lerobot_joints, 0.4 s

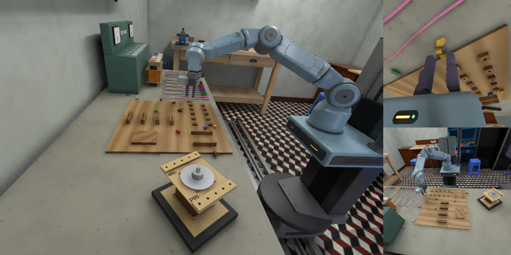R joints 28 61 38 59 -59 83 -89, 712 -140 43, -1 0 -100, -95 32 1, 21. Torso joints 439. Base. Camera 811 740 377, -11 -85 -51, -99 7 9
{"j1.pos": 27.8, "j2.pos": 61.3, "j3.pos": 37.7, "j4.pos": 58.9, "j5.pos": -59.0, "j6.pos": 83.5, "j7.pos": -89.0, "grip.pos": 29, "t1.pos": 438.7, "forward.pos": 0.0, "left.pos": 0.0, "turn_left.pos": 0.0}

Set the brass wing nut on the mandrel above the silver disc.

{"j1.pos": 27.8, "j2.pos": 62.2, "j3.pos": 37.8, "j4.pos": 59.0, "j5.pos": -58.6, "j6.pos": 81.6, "j7.pos": -87.7, "grip.pos": 29, "t1.pos": 438.7, "forward.pos": 0.0, "left.pos": 0.0, "turn_left.pos": 0.0}
